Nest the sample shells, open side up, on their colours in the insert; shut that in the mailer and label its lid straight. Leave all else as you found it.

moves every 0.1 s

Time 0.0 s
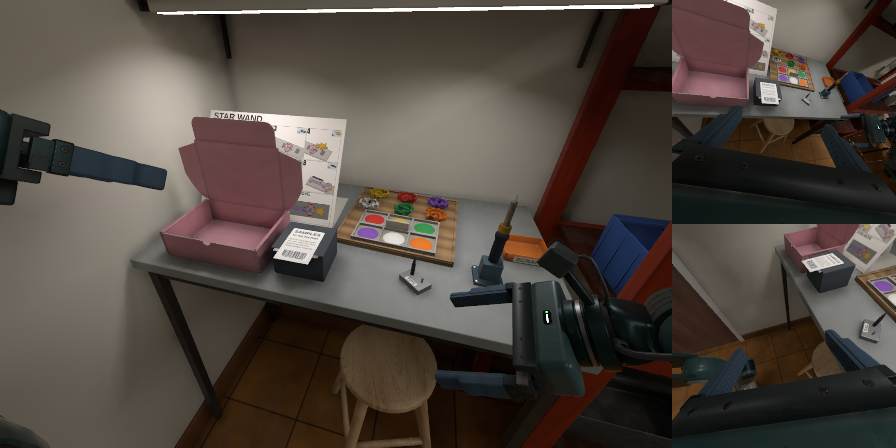C533 R535585311428556540542490590110e602602237 L445535325554554564582482446110e375567273 E516533

hold
E490502
E466508
E437514
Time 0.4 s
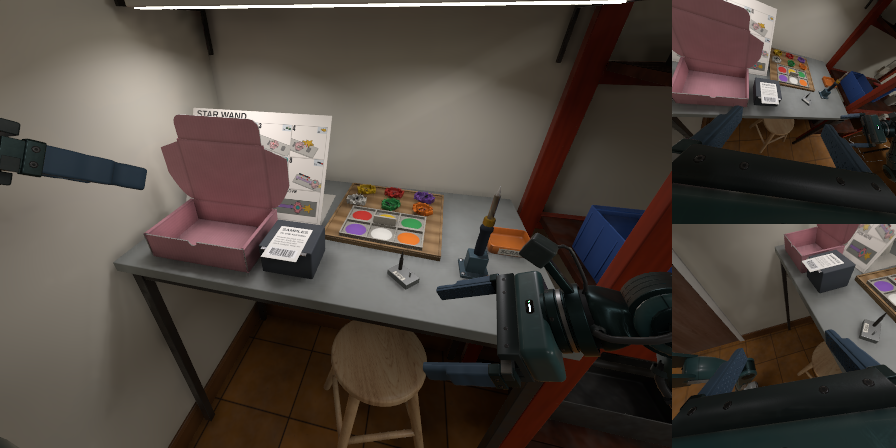C534 R529585314425556535536490593110e601602245 L438535320549554568586482452110e372567264 E512534

E420518
E424517
E448512
hold
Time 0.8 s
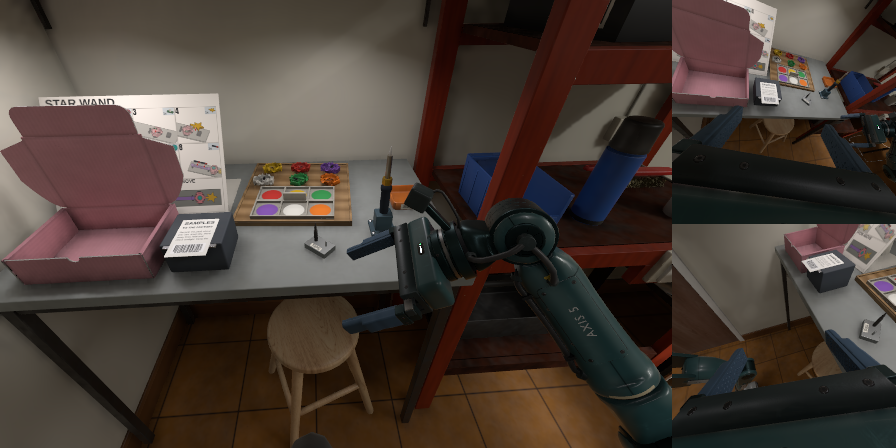C538 R504583319418556513509490599110e592601273 L414533301529554579596482478110e366565228 E496537

hold
hold
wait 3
R500499500 L500499500
R500495500e500495500 L500495500e500495500
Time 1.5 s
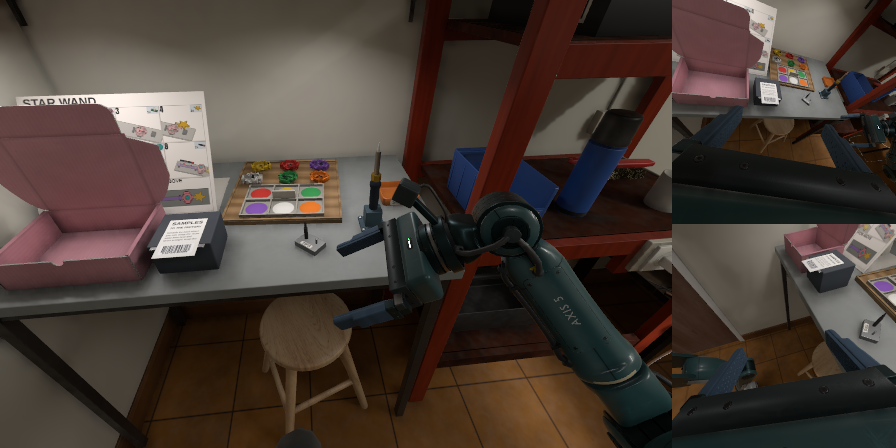C539 R500583320418556510505490599110e590600276 L411533297526554580597482481110e366565223 E494538

R500487500e500487500 L500487500e500487500
R500480500e500480501 L500480500e500480500
R500477500e500478501 L500477500e500477500
R500480500e500479499 L500480500e501480500
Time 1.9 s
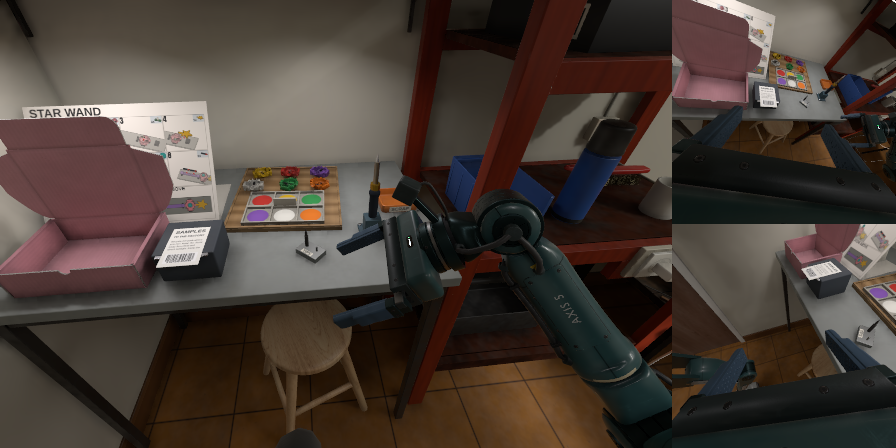C539 R500582320418556510505490599110e590600277 L411532298526554580597482481110e366564223 E494538

R500487500e500485498 L500487500e501488500
hold
hold
hold
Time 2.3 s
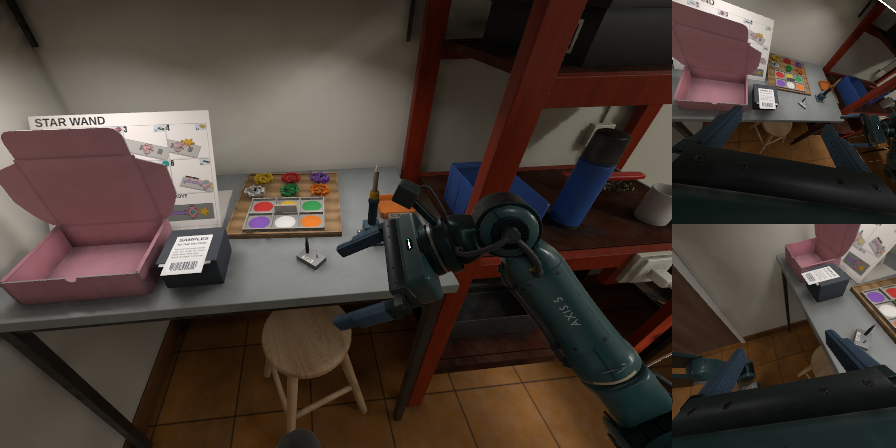C539 R500584320418556510505490599110e590600276 L411533298526554580597482481110e367566223 E494538

hold
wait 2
L500500501
L500502503
L500504506499499499500
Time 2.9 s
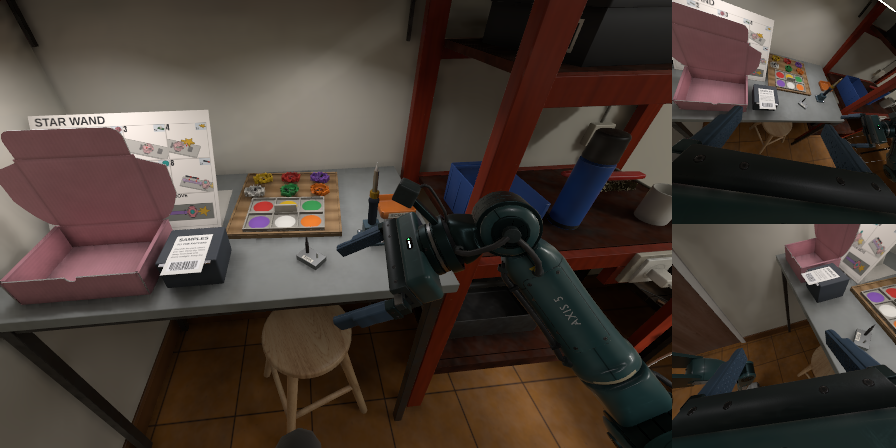C539 R500583320418556510505490599110e590600276 L411533298526554580597482481110e367565223 E494538

L500505509499499498500e500504504
L500506511499499498500e501505508
L500508514499499497500e502507509
L501510516499499497500e502507509
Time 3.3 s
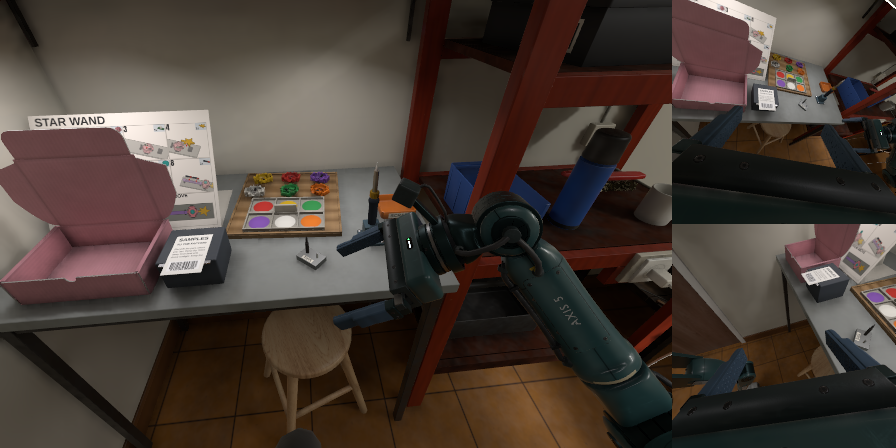C539 R500583320418556510505490599110e590600276 L411536303526555579596479483110e367567226 E494538

L502512518499499498500e502507510
L504514520499499498500e503507511
L505516522498499498500e503507513
L507518523498500498500e503507513
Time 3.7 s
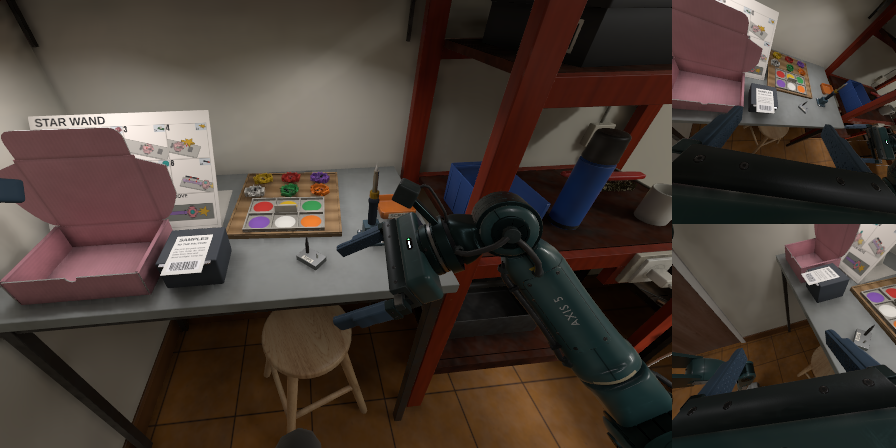C539 R500583320418556510505490599110e590600276 L413541310527556579596475485110e368570231 E494538

L510519524e504507514
L512520524498500500500e504507517
L515520524e505506519
L517522524499501501500e506505519
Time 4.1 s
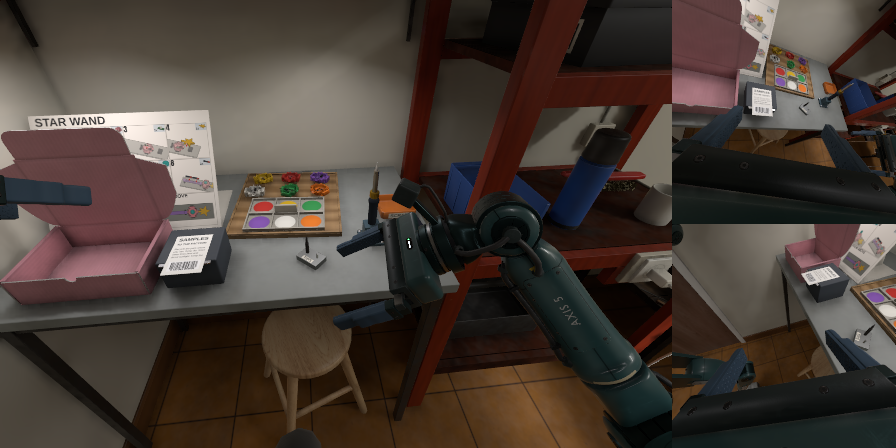C539 R500583320418556510505490599110e590600276 L417550321527558577595474486110e370572238 E494538

L519523524499502502500
L521523522499502502500e505503518
L523522521499503503500e505501519
L524522518499503504500e505500519
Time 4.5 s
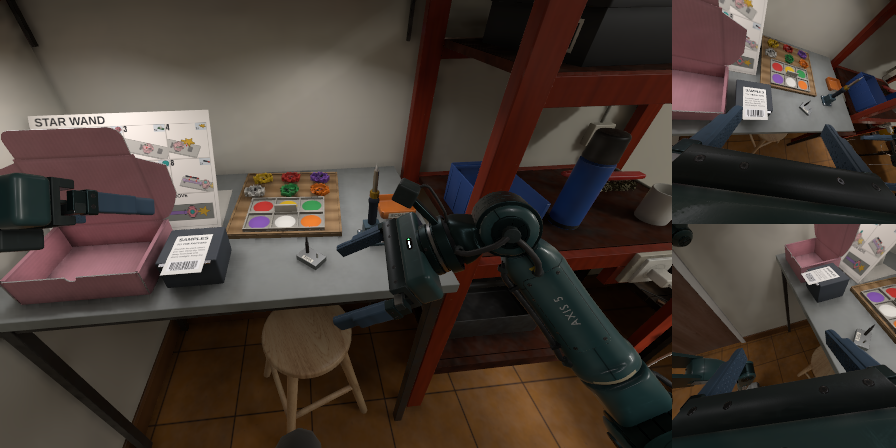C539 R500583320418556510505490599110e590600276 L426561332528560575596477483110e372574246 E494538

L524522517500503505500e505500518
L524522515500504506500e505499517
L523520512501504506500e505498516
L522519510501504506500e505497515
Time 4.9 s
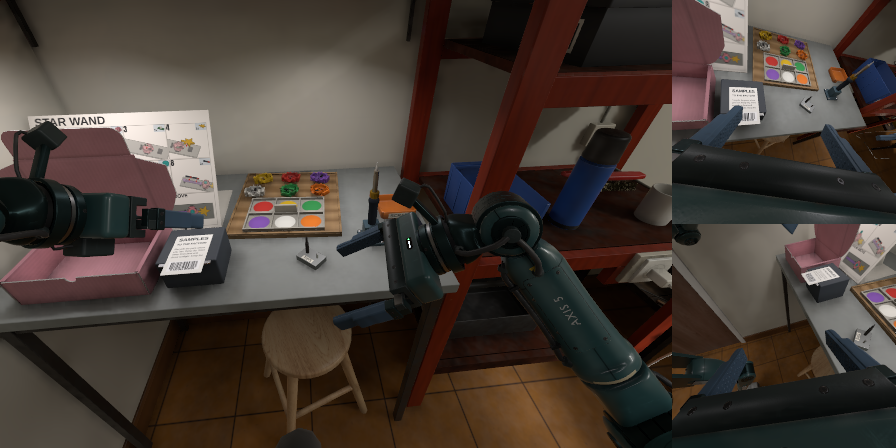C539 R500583320418556510505490599110e590600276 L437570338526563573596485478110e375573254 E494538

L521518509501504506500e505497514
L518516507501504505500e504496512
L516515505501504505500e504496511
L514513504501503505500e503496510
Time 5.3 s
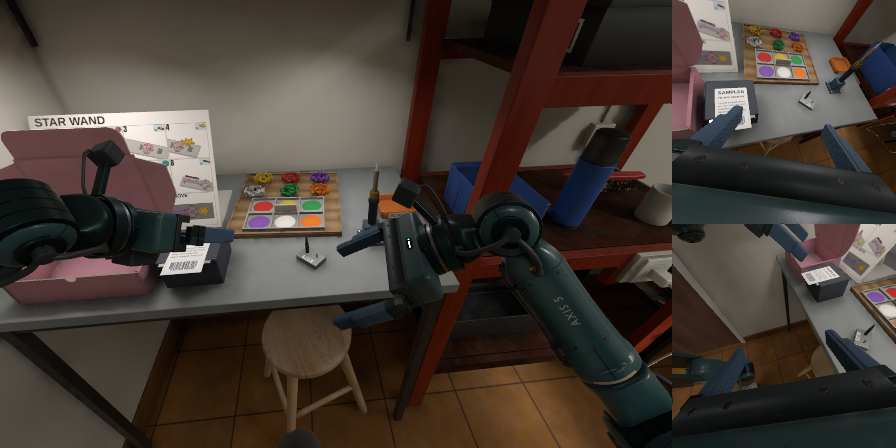C539 R500583320418556510505490599110e590600276 L444578342525564573596494473110e377572259 E494538

L512511504501503504500e503496509
L509509503501503503500e502497506
L507507501501502503500e502498505
L504504500e502499503
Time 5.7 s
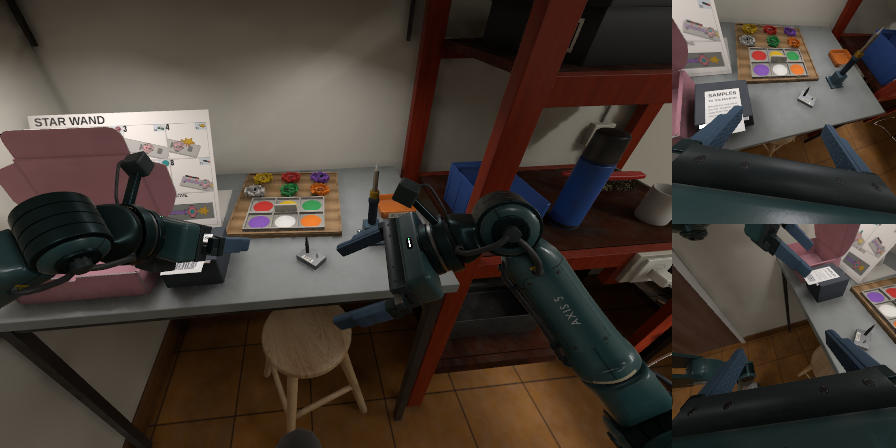C539 R500583320418556510505490599110e590600276 L448581343524564573595499469110e378570262 E494538

L502502500e501499501
hold
hold
hold
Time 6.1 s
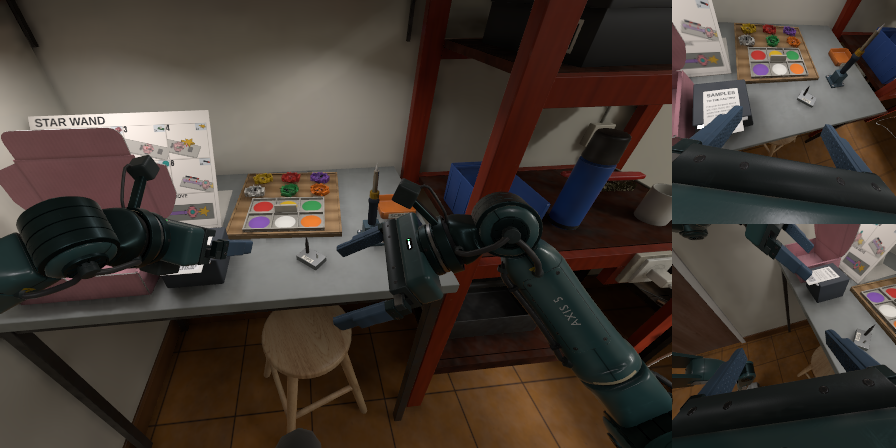C539 R500583320418556510505490599110e590600276 L449582343524564573595500469110e378570263 E494538

Le503507500
Le509519500
L501500500e515528500
Le519532500
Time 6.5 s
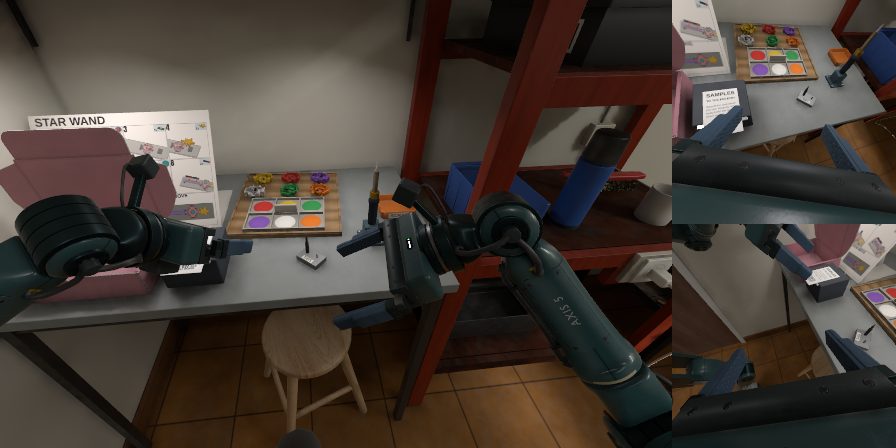C539 R500583320418556510505490599110e590600276 L449582343524564573595500469110e381577262 E494538

Le522534500
Le526534500
L499500501e529533500
Le532531501
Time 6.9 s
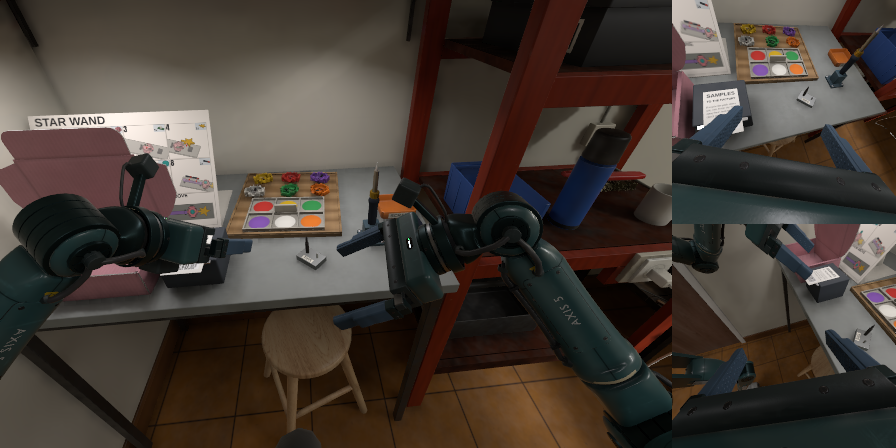C539 R500583320418556510505490599110e590600276 L449582343524564573595500469110e392591262 E494538

L500500500e536530501
Le539527501
L500499500e541525502
Le542522502
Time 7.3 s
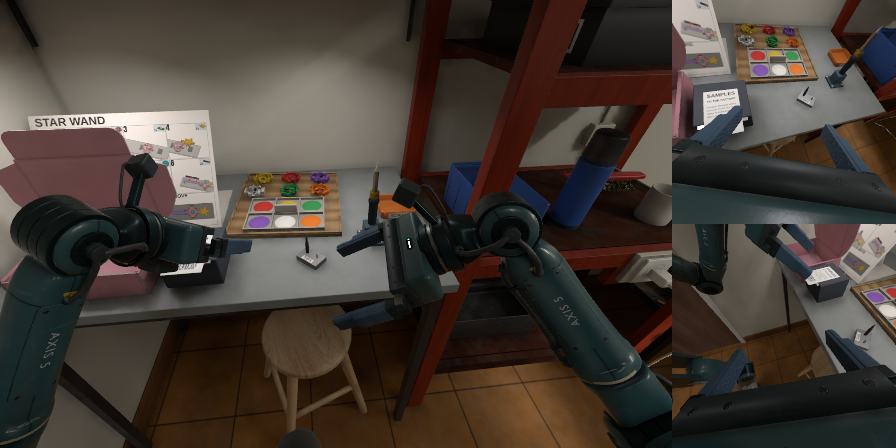C539 R500583320418556510505490599110e590600276 L449582343524564573595500468110e408604262 E494538

Le531514502
hold
hold
hold
hold
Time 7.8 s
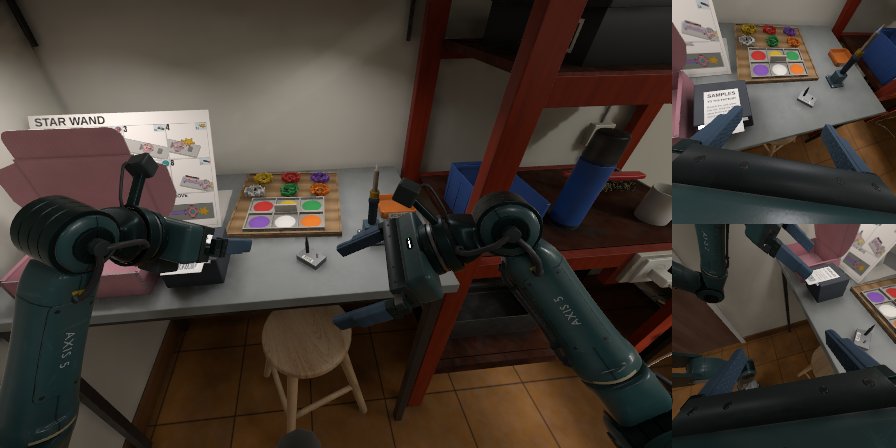C539 R500583320418556510505490599110e590600276 L449582343524564573595500469110e416607263 E494538

B502501502
B507506511
B515513523
B524521536
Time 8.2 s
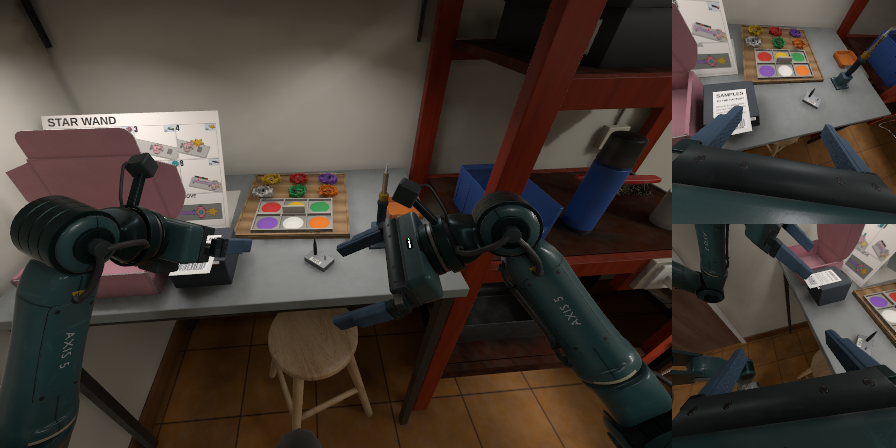C538 R500583320418556510505490599110e589600277 L449582343524564573595500469110e415607263 E494538

B531527546
B536532553
B539535559
B541536561
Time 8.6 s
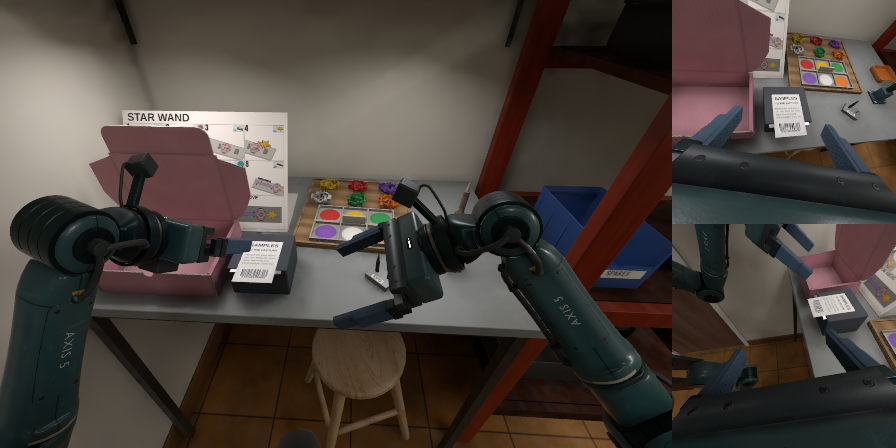C539 R500583320418556510505490599110e590600276 L449582343524564573595500469110e416607263 E494538

B540535560
B537533556
B532529550
B527524542
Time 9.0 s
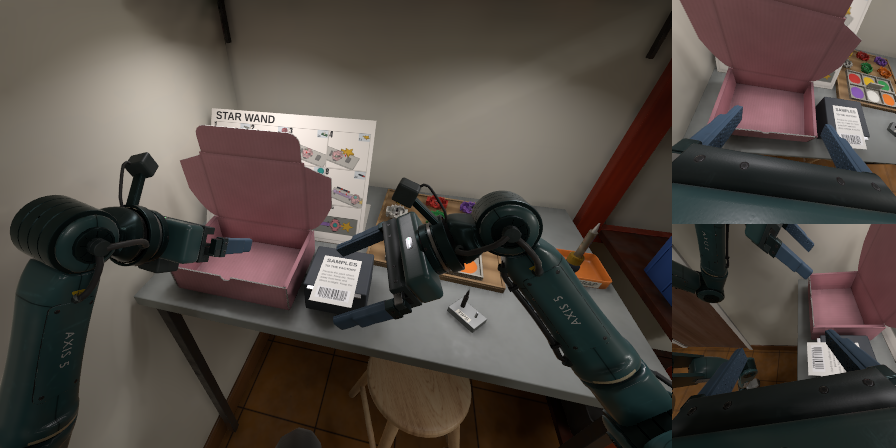C539 R500583320418556510505490599110e588600279 L449582343524564573595500469110e414607263 E494538

B520517530
B512510517
hold
hold
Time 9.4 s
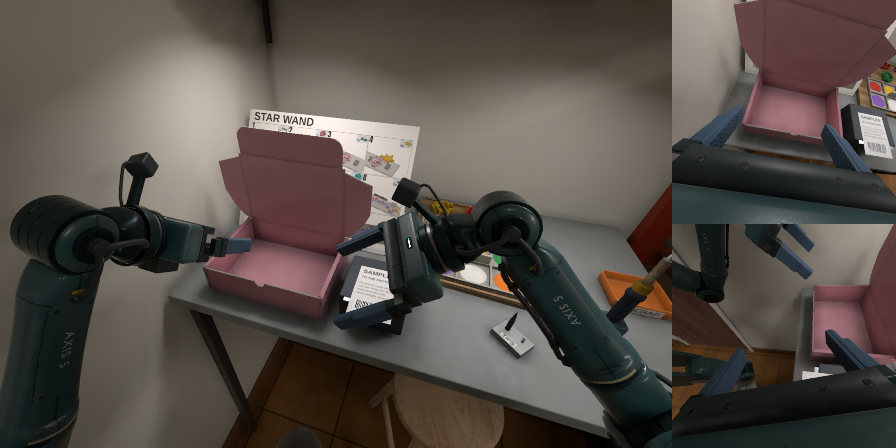C539 R500583320418556510505490599110e590600276 L449582343524564573595500469110e416607263 E494538

hold
hold
hold
hold
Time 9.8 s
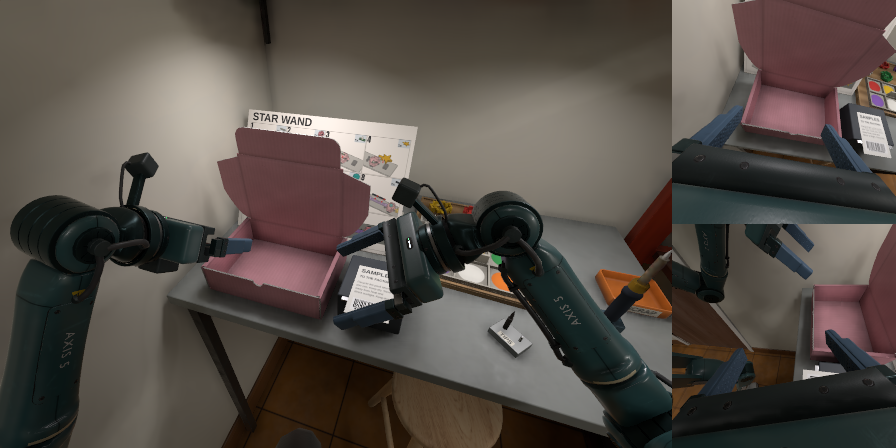C539 R500583320418556510505490599110e590600276 L449582343524564573595500469110e416607263 E494538

R498502506501504503500 L498503503500500500495e495499498
R495504513501510507496 L495506506500500500489e491498497
R494506521502517513500 L494508507e493499497
R495508526504521518500 L495507507500500500494
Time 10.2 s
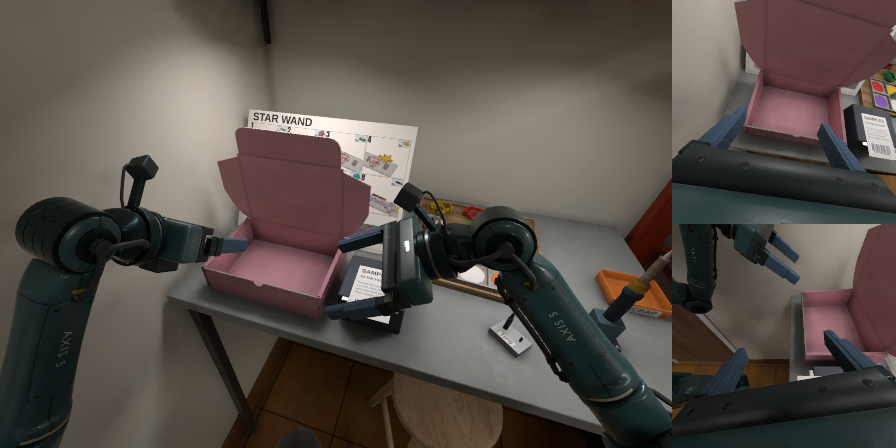C539 R499585325415547522520489597106e589605270 L448584345524564573595500469099e414606262 E494538

R500508525505523521500 L495507508
R506506522507523522495 L494507508500500500494
R512502517509522522500 L493508508
R517495511510520522500 L494508508500500500494
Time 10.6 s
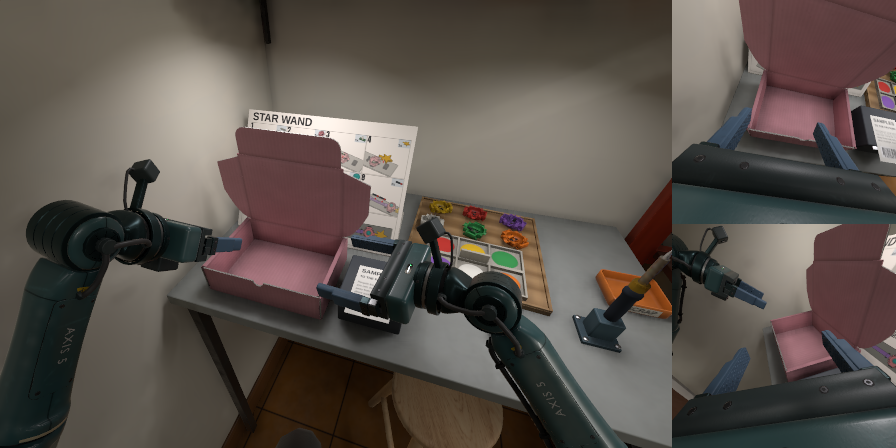C539 R500587333416520550549491587101e582615249 L446587348524564572595500469087e413606261 E494538

R521483508512518523500 L494508508
R523473507514515522495 L494507508501500500494
R520473506513512516500 L495506507
R516479505510508511500 L497505505
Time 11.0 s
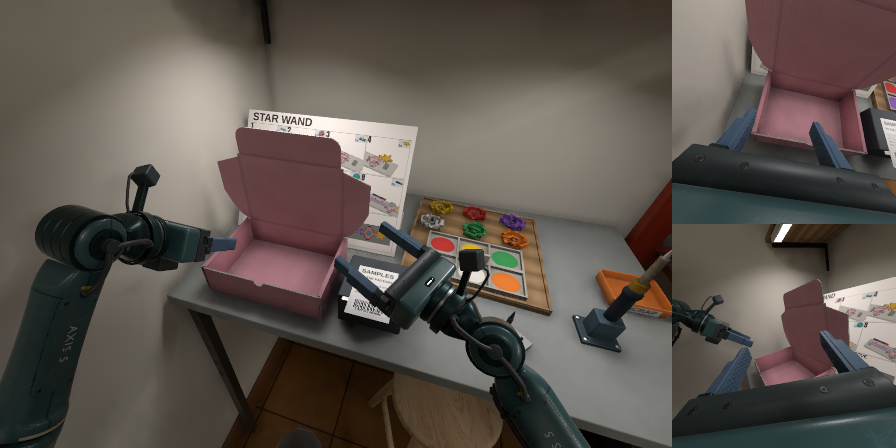C539 R509579337430484569570496571096e580617236 L443590352524564573595500468075e412607260 E494538

R513481505508506509500 L498504504
R513481505508505508500e516493507 L498503503
R517484508507508507497e500499501 L497504504500499500494
R525490514506512506500e475509491 L495506506
